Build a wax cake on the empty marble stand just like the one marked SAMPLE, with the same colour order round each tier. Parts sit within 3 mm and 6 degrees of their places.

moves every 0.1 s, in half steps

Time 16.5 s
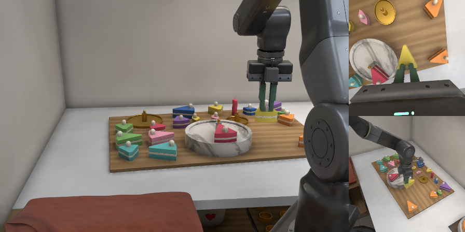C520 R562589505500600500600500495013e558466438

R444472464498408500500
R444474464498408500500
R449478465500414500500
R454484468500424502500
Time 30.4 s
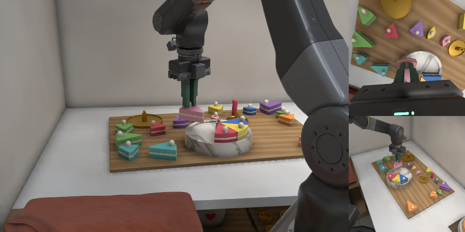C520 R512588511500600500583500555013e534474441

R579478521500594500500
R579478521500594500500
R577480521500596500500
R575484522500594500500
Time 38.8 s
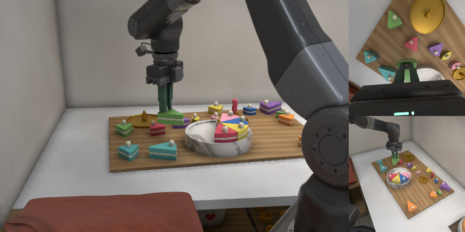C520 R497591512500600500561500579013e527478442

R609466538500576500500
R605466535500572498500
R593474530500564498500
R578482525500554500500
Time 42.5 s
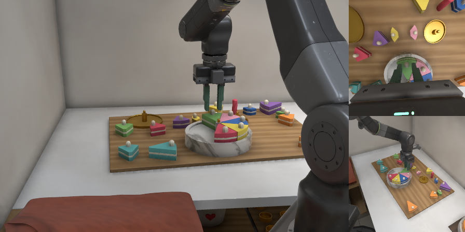C520 R528594521500600500599500515026e541477449

R544454486500526500500
R567472480500540500500
R589492475500554500500
R604506470500566500500
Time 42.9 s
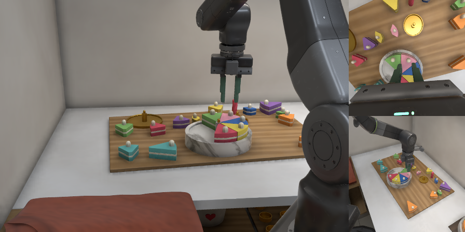C520 R541588517500600500599500487026e548472445

R613514466500572498500
R618516467500572498500
R618516467500572500500
R615516465500572500500
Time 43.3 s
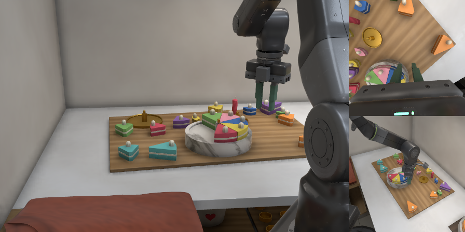C520 R566592511500600500578500438026e559469443

R613516466500572498500
R612516468500570498500
R602518470500564500500
R584520474500554500500
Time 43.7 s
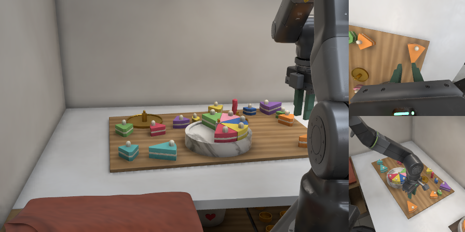C520 R589595504499600500538500407026e571469443

R563522481500540498500
R540522489500526498500
R523518493500514498500
R509510496
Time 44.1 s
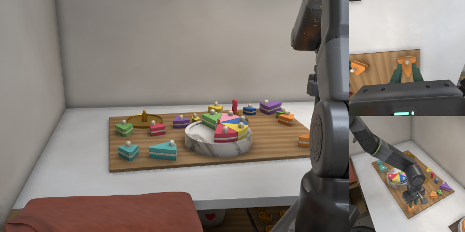C520 R599600501500600499516500401026e576471446

hold
hold
hold
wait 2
R498498499
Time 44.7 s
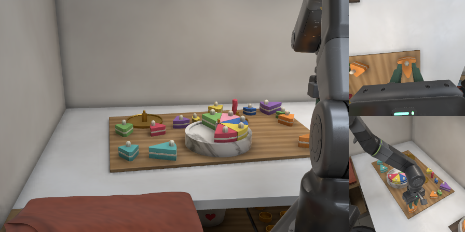C520 R599600501500600499516499401026e576471446

hold
hold
hold
R500512498
R500522498
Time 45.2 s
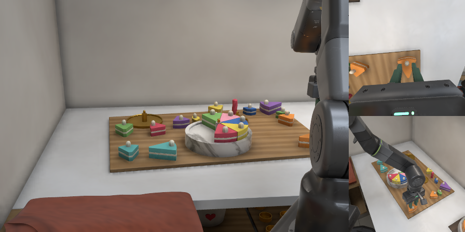C520 R599601501500600500516500401026e576471447

R500526498
R500522498502500500474
R500514498
hold
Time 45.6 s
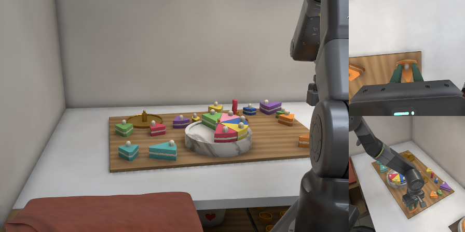C520 R599606501500600500516500401026e576473450

hold
hold
hold
R498496499
R496480499500498500500
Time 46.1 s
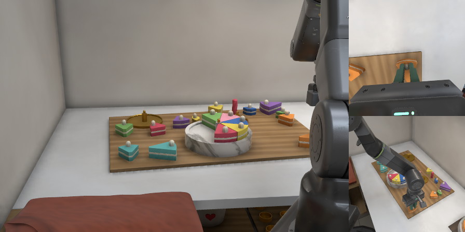C520 R599606501500600500516500401013e576473449

R492462500500494500500
R476446502500480500500
R454440505500464500500
R428450510500442500500
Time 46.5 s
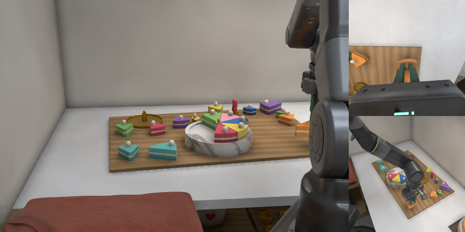C520 R594596502500600500530500405013e573469443

R409464513500426500500
R395472516498416500500
R389474515498412500500
R389474515500410502500
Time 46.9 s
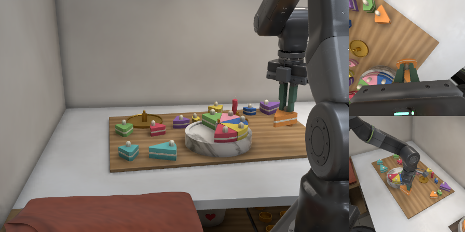C520 R573589505501600500579499438013e563467439

R389474515500408502500
R389474515500410502500
R387476516500410500500
R389476515500410500500
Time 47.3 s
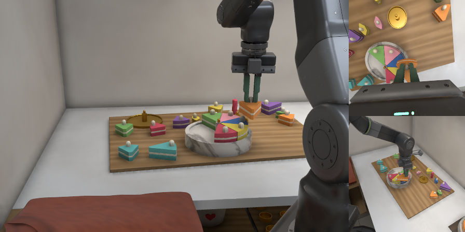C520 R549584510501600500600499501013e553467438

R389476515500410502500
R393478515500412502500
R400482513500418502500
R416496511500430500500
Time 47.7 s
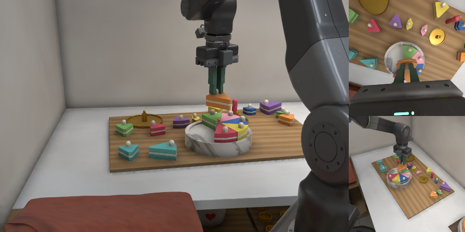C520 R526580513500600500579500561013e543469438

R434510509500446500500
R458522504500466502500
R478524501500482502500
R493516497
